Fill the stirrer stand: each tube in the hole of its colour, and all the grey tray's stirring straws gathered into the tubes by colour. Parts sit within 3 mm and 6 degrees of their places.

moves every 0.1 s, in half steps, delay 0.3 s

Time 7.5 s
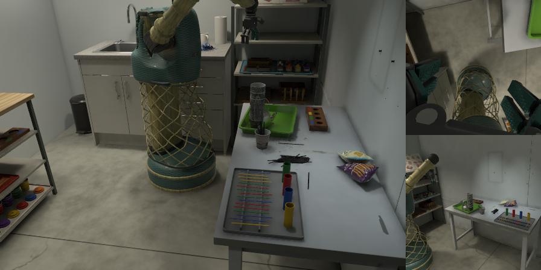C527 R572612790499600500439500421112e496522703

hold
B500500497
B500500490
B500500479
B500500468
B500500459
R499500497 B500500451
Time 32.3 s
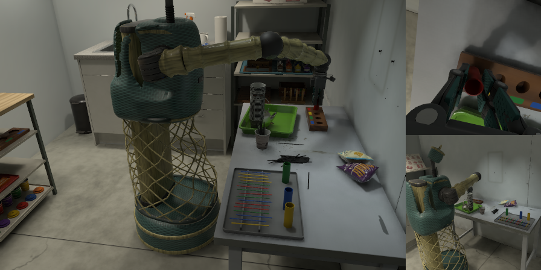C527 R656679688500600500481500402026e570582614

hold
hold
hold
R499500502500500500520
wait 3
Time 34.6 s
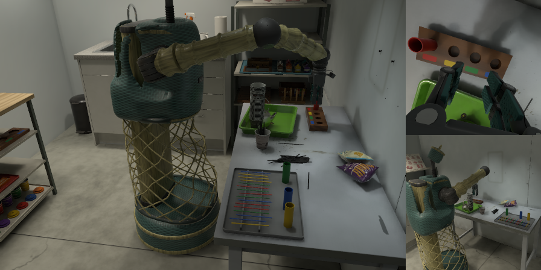C527 R642664656501600500481500402046e560563584

R459496394e449482416
R458496396e448486420
R458496396e443488421
R459496394e440490424
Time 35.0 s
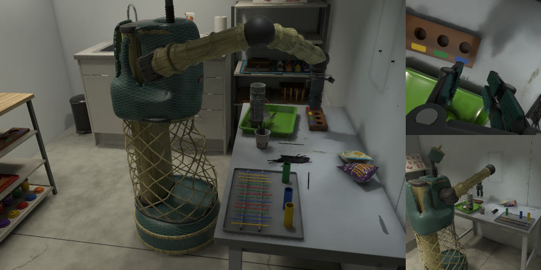C527 R632663630501600500481500402046e547557559

R459496394e437492425
R459498394e438496429
R459496394e435494433
R458498396e434500434
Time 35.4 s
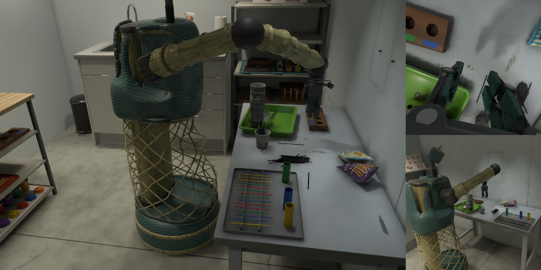C527 R623662607500600500481501402046e534555542

R458498396e431504436
R458498396e431504442
R459498394e429506443
R459498394e427506447
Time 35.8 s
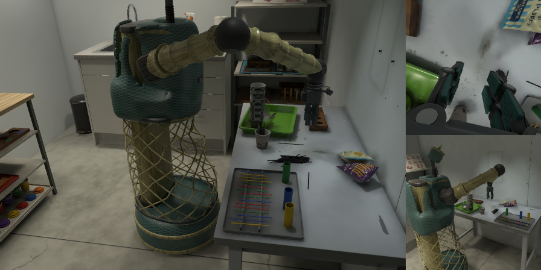C527 R613662585500600501481501402046e519555528

R458498396e430506452
R458500396e427510453
R458498396e429514456
R457500394e429514460
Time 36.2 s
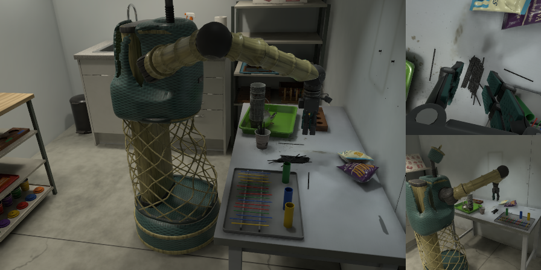C527 R604662561500600501481501402046e503557516

R459498394e430516463
R458500396498500499500e431514467
R458500396e434516470
R458500396e437518474
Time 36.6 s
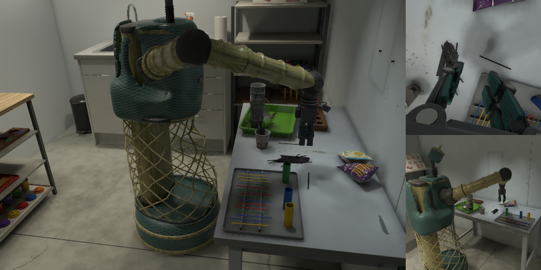C527 R596662541500600501481501402046e491559509

R459500394e438518476
R458502396e444522478
R458502396e447520481
R458502396e450518485
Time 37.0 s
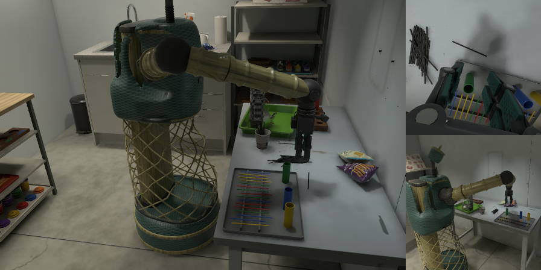C527 R587662519501600501481501402046e476563502

R458502396497500501500e454520486
R458502396e458522487
R459504399e463520489
R459506401e469518491
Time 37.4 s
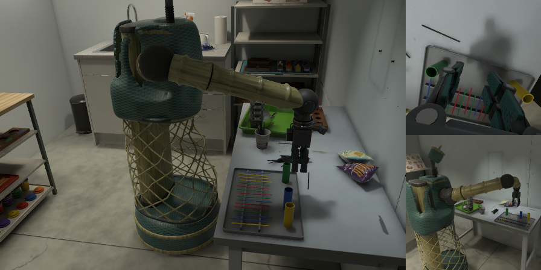C527 R578662496501600501481501402046e464568497

R462508408e475516493
R468508421e480514495
R476508441e489512496
R482510460e492510497
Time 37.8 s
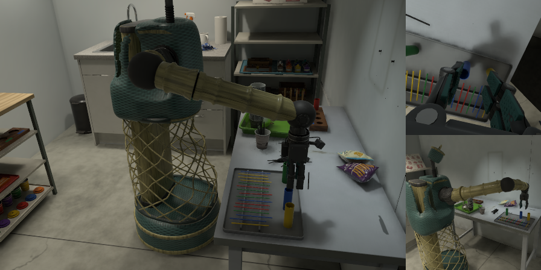C527 R567664471500600500481500402046e454573494

R490508475
hold
hold
hold
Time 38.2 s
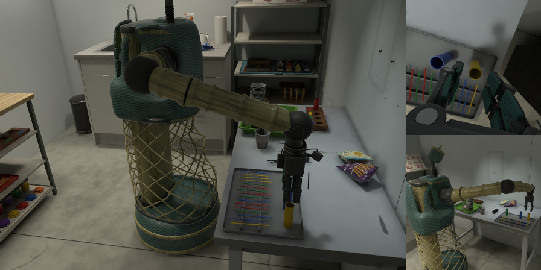C527 R563666461500600500481500402046e452575494

hold
hold
R503498503
hold
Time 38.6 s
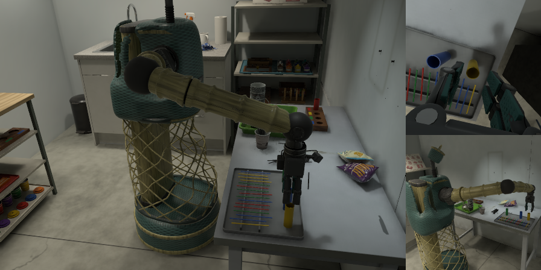C527 R563666461500600500481500402046e452575494

hold
R501498503
hold
R501502503
R499526502
R500554500
R498568499
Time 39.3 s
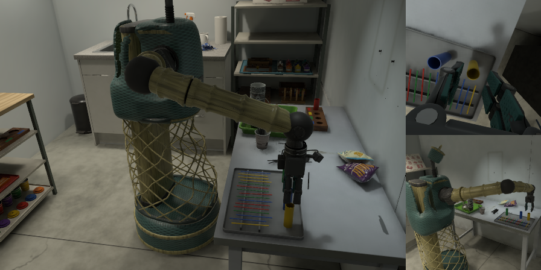C527 R564666461500600500481500402046e453575494

R500562500e514524496
R499536502
hold
hold
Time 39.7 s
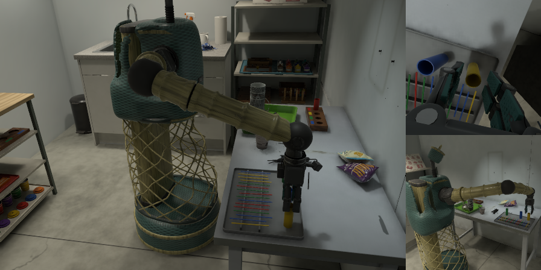C527 R564676461500600500481500402046e455578494

hold
R499498502500500500479
hold
hold
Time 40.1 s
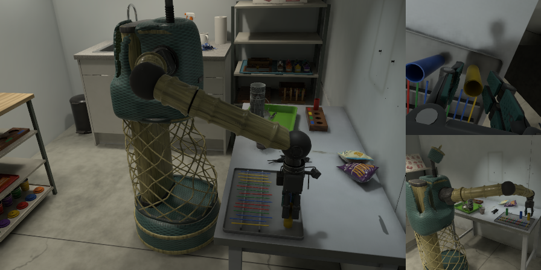C527 R564681461500600500481500402046e456580493

hold
hold
R500486500
R501470503
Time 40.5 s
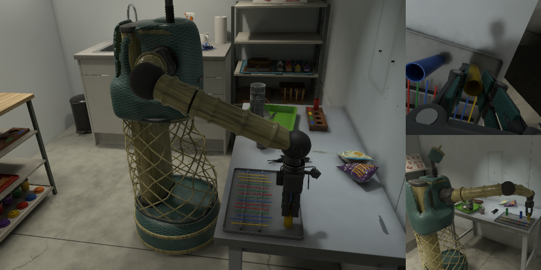C527 R564681461500600500481500402026e456580493

R502448511
R505434521
R511430536e486478504
R516436552e492480504
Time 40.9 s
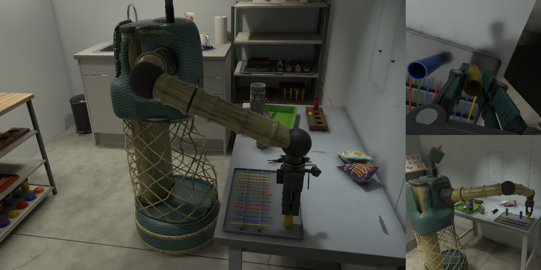C527 R564678461500600500481500402026e455579494

R522442571e498476506
R529444586
R531452598
R531460604e522472510
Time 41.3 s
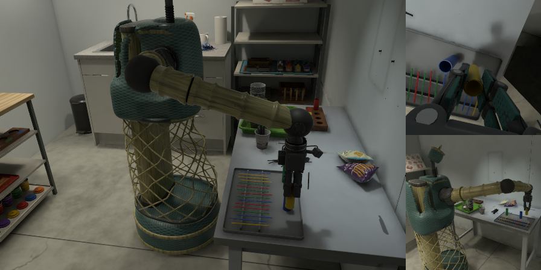C527 R566663470500600500481500402026e453572495

R533466605e526476509
R533474605e532474511
R534476607e537470515
R534478609e541472516
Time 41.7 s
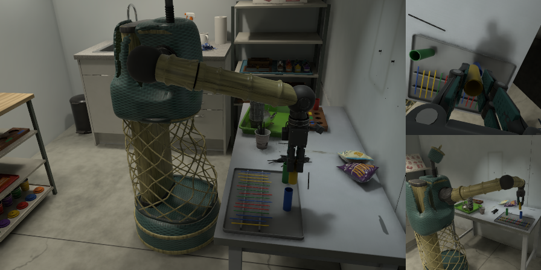C527 R572654488500600499481499402026e456567496

R534480609e547474518
R536486608e552474520
R536488608e553472523
R536488608e557474524
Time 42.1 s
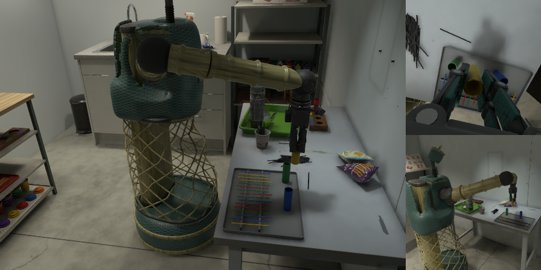C527 R579649511500600499481499402026e464561499

R534490607e558476527
R536494610e565476531
R537496606e565478533
R537498606e567478538
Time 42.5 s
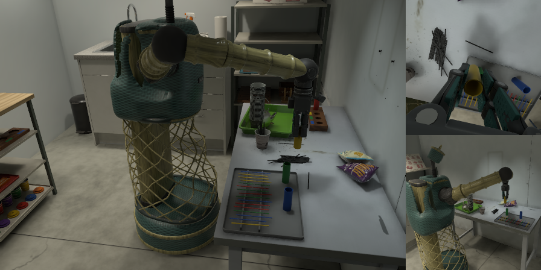C527 R588646537500600499481499402026e479554506

R536498608e568482541
R538498609e570484543
R537500606503500499500e570484548
R537502606e571486550
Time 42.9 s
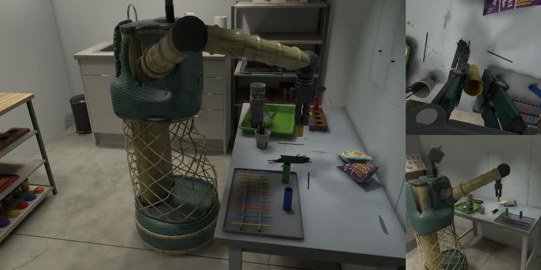C527 R595645557500600499481499402026e491550512

R537502606e574490556
R538504609e574494560
R539506607e572496561
R540506603e571500563
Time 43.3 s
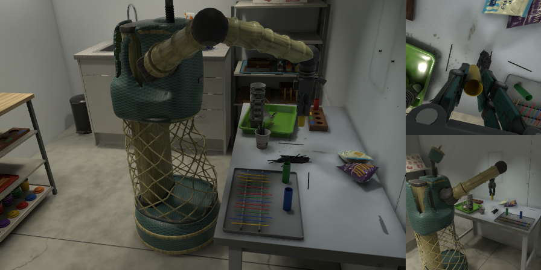C527 R603645580500600500481500402026e507546523

R541508606e570502567
R542510604e568504571
R541512606e567506574
R541512606e565510576
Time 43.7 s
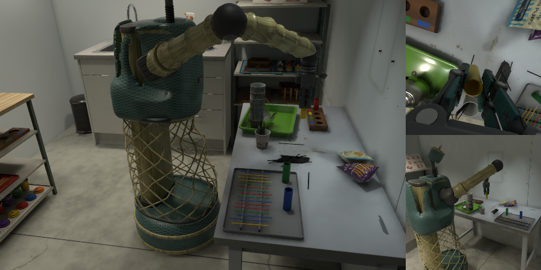C527 R612646603500600500481500402026e523545537

R543514602e562516577
R545516601e561520579
R547520601e558524582
R547522601e557528586
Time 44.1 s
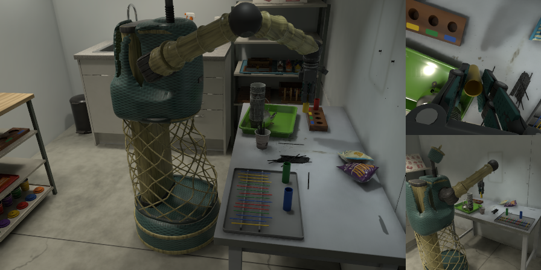C527 R621649626500600500481500402026e538546553

R549526596e553532584
R552528593e551538586
R556532588e546542586
R555536579e542548580
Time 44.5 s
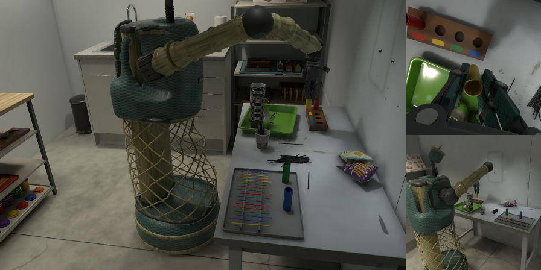C527 R633654651500600499481499402026e554553576

R553538561
R549540543
R543536523
R532530511
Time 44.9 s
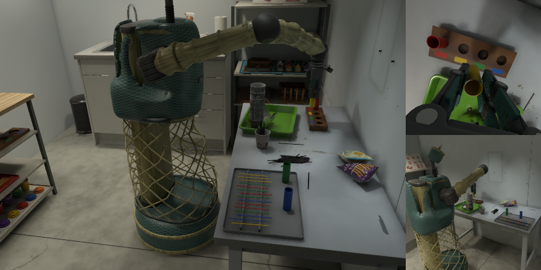C527 R645661669499600500481499402026e563564594

R519518500
hold
hold
hold
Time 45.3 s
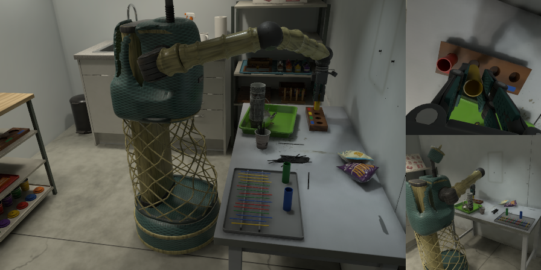C527 R652668674500600500481500402026e566570601

hold
hold
R497500497
R497500497
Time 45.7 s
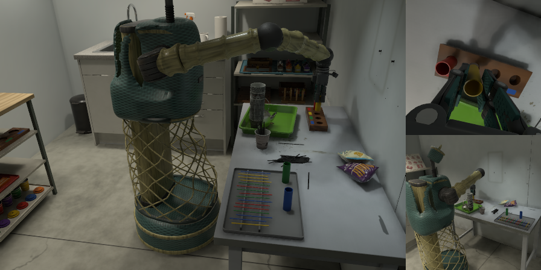C527 R653668674500600500481500402026e566570601

R499500497
hold
hold
R500512500
R502522501e506520502
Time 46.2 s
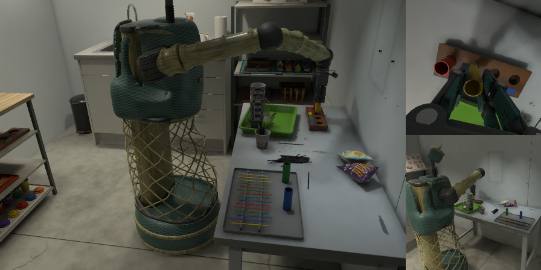C527 R653669673501600500481500402026e566570601

R502528501e506524500
R500528500
R498530499
R497532501
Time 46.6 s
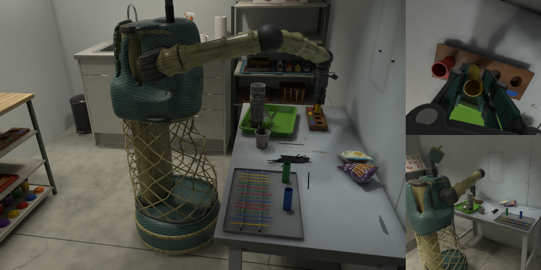C527 R653672673500600500481500402026e567572601

R502520501
R502506501
hold
hold
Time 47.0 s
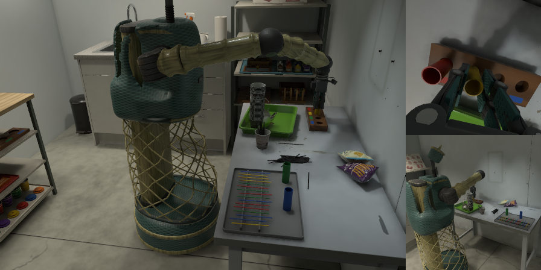C527 R653679673500600500481500402026e568576601

hold
hold
R498500499500500500520
hold
hold
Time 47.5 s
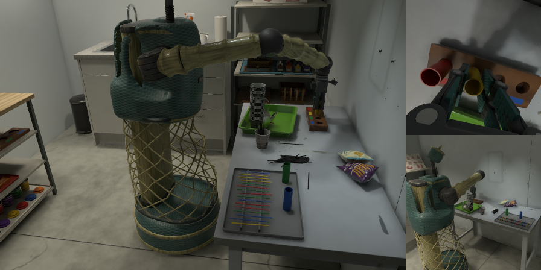C527 R653679673500600500481500402026e568576601

hold
hold
hold
hold
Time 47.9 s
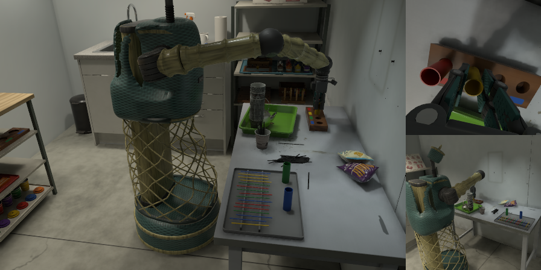C527 R653679673500600500481500402027e568576601

hold
R500492500
R500480500
R499464502
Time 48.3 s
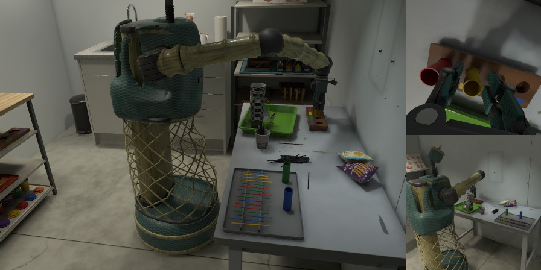C527 R653679673500600500481500402046e568576601

R499452502e496482494
R496454492e493480485
R489468477
R480478459
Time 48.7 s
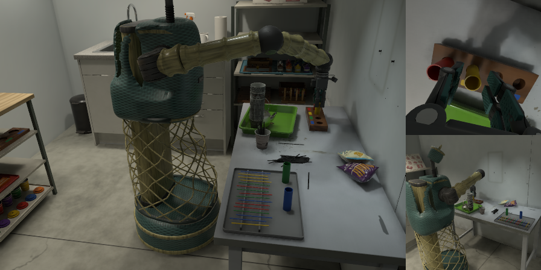C527 R653673673500600500481500402046e567573601

R470486447
R462488427e475472427
R454490414e467470414
R451490404e462470410
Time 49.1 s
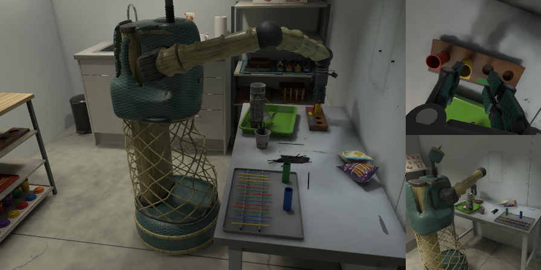C527 R649666666501600500481500402046e563566592

R450492402e457472411
R450496402e455478412
R449496397e451480415
R449496397e447482416
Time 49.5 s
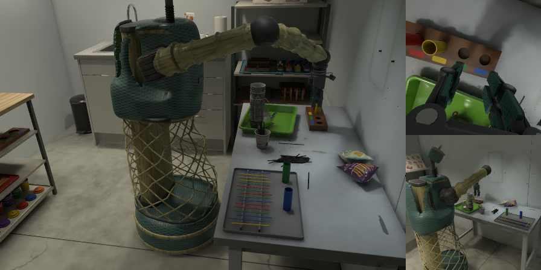C527 R640665648501600500481500402046e557561578

R448496399e444484419
R450496400e442486423
R450500402e441490426
R448498399e439492428
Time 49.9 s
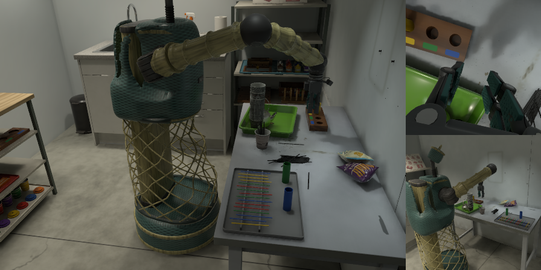C527 R629664627501600500481500402046e546556559

R448498399e434494428
R450500402e433496432
R450502402e431498436
R450500400e429500437
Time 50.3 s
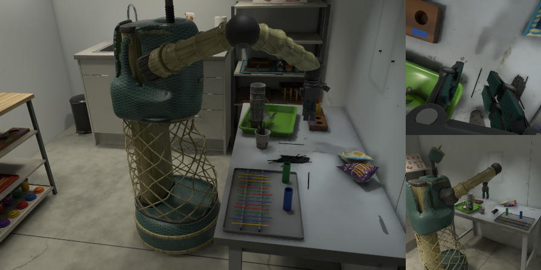C527 R616663602501600500481500402046e529553538

R450500402e426506438
R448500401e424504444
R450500400e423506448
R450500402e422510449
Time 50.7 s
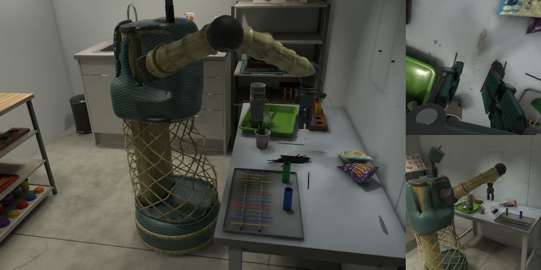C527 R605664581501600500481501402046e513553523

R448502401e422512451
R448502399e420512455
R450502400e421516460
R449504404e420520461
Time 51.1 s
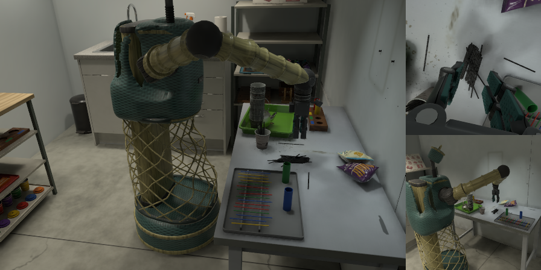C527 R595664562501600501481501402046e500555514

R450504406497500501500e425518467
R456504415e433518472
R462504427
R471504443
